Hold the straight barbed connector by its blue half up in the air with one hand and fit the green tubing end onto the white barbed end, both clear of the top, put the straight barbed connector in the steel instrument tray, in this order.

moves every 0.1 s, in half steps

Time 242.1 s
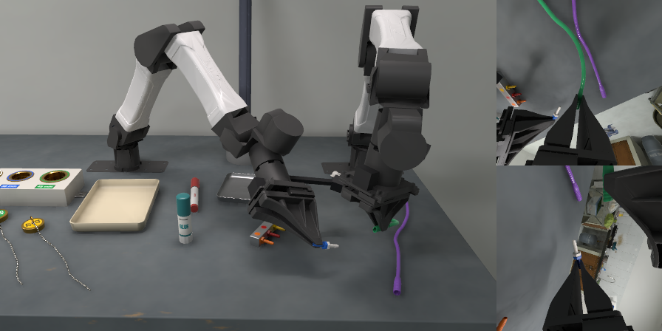C525 R531601402521536409538411474006 L556602407487599498561506421007

R510478516466512491500 L516486508488542494500
R510480514468512489500 L514488506488542494500
R512482516468512489500 L514488508490542494500
R514484518468514491500 L512488508490540494500
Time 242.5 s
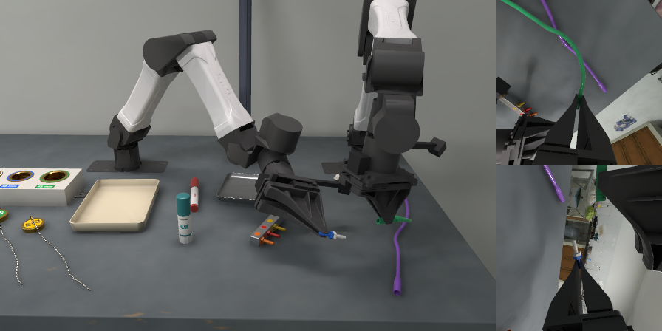C525 R533597405516515402530405490006 L559600409490599494538499407007

R516486520472514491500 L512490510490540494500
R520490520476514490500 L512492510490538494500
R526494523480514488500 L512494512492536494500
R528496523484514488500 L510496512494532494500
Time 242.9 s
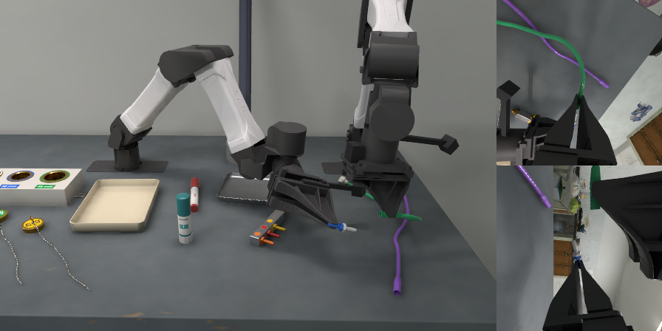C525 R537595409507499400523403502006 L561598411492599491515492401007

R528496521488512488500 L510498510494528496500
R526498519490510490500 L508498508494522496500
R522498514492508490500 L506498506494518496500
R516500512494508492500 L506498506496514496500
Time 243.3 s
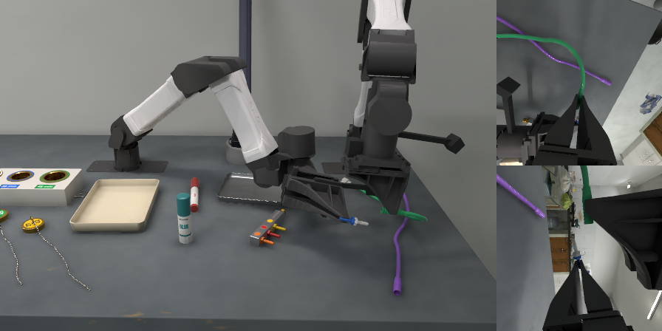C525 R542595412500493400517402507006 L562598413493599489501489401007

R510500508 L504500504498510498500
hold
hold
L500498498
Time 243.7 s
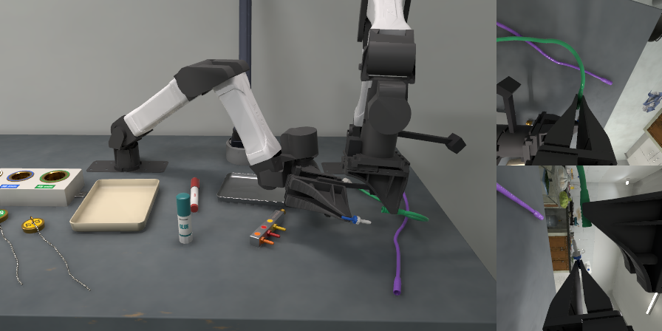C525 R543595413499493400515401507006 L563598413493599489498489401007

hold
hold
hold
hold
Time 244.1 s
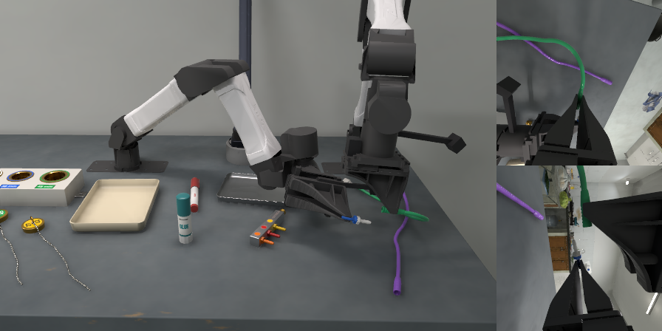C525 R543595413499493400515401507006 L563598413493599489498489401007

R502494506498502494500 L494498498
R502488514498502490500 L490498500
R502482518498502488500 L490498500
R502482516498502488500 L490500500
